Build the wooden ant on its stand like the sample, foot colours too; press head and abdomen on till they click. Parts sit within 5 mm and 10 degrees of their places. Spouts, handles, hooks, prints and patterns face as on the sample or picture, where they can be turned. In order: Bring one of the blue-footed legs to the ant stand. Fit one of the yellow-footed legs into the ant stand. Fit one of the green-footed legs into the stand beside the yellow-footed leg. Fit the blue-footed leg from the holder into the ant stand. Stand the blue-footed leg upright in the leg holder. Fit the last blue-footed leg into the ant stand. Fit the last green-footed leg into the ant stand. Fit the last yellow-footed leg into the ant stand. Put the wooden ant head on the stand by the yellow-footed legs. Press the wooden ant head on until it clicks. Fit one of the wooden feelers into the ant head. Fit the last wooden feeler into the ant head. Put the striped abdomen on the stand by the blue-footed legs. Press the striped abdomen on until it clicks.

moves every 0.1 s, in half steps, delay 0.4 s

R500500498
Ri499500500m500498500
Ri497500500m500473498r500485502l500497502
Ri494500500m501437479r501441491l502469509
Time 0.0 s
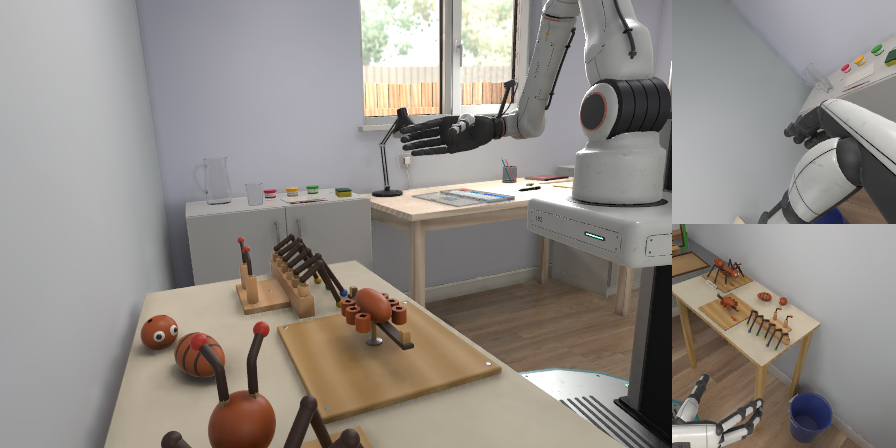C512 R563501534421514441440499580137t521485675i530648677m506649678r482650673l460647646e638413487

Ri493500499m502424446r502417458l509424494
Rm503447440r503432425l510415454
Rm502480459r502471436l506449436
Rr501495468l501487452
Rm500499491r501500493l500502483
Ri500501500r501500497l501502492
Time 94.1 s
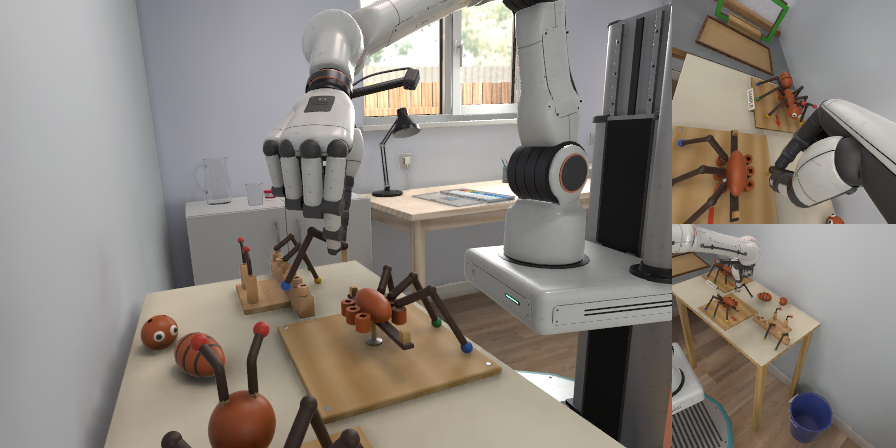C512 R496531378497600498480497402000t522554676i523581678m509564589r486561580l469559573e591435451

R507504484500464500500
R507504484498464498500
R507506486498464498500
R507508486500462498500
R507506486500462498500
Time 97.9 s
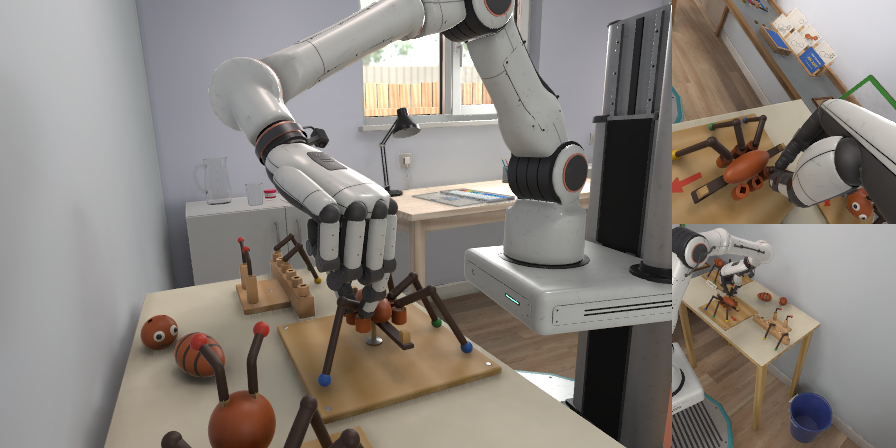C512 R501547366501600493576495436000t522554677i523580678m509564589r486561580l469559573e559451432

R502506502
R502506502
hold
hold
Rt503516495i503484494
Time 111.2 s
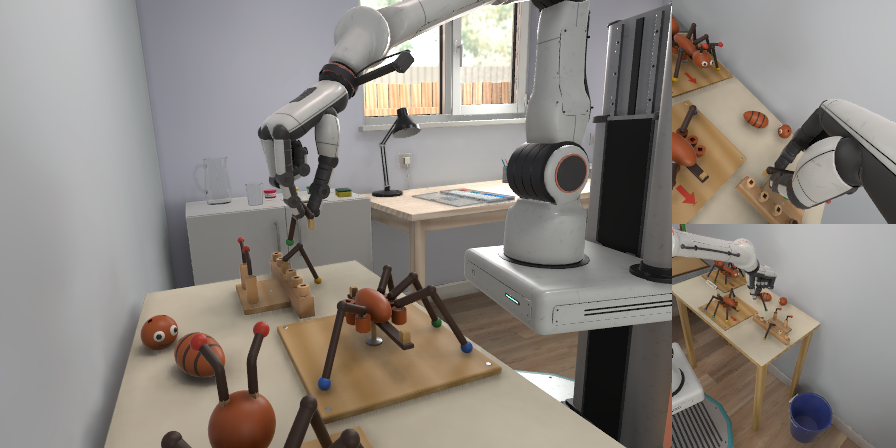C512 R486525406497600499417497444000t522553676i523580678m509564590r485561580l469560572e608434457

R515506461498462498500
R515506463496462498500
R515506463496462498500
R515508463498464498500
R515510463498464498500
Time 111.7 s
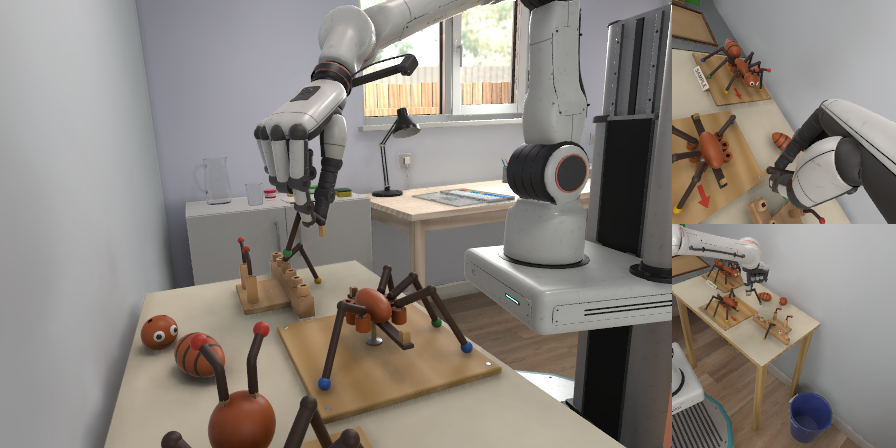C512 R489525395497600498442497419000t522553676i523580678m509564589r485561580l469560572e601434455

R514512465498464498500
R512512465498462498500
R512516465498462498500
R512520467498464498500
R512524473498464498500
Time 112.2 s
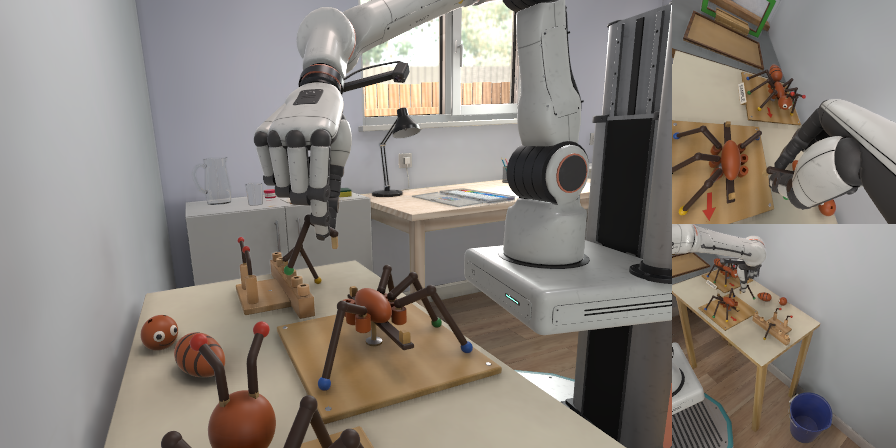C512 R493528385498600497474497404000t522553676i523580678m509564589r485561580l469560572e591435451

R512528475498466498500
R509534481498474500500
R507538488498482500500
R504534494
R502524500500498500500
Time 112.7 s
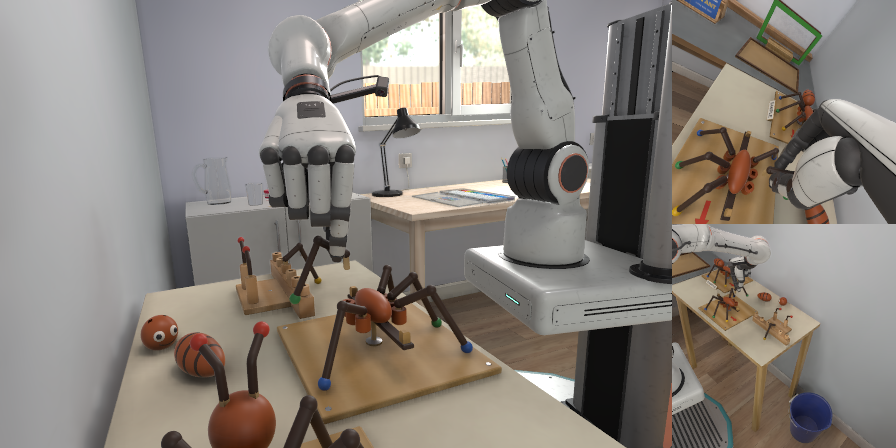C512 R496533376500600497509497400000t522553676i523580678m509564589r485561580l469560572e579439446

R502510502
R502502502
hold
hold
R502498502496500502500
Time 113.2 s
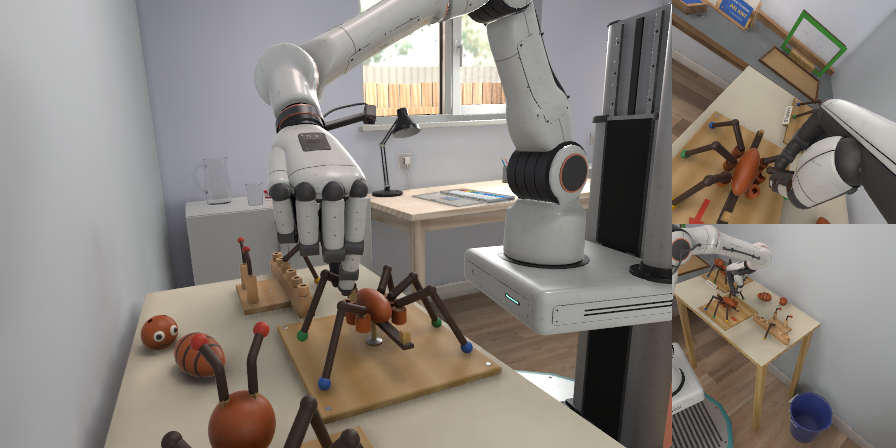C512 R497542372501600497524497403000t522553676i523580678m509564589r485561580l469560572e572442442

R504500502494498506500
R502502504
R502502502
R502504502
R502506502
R502506502
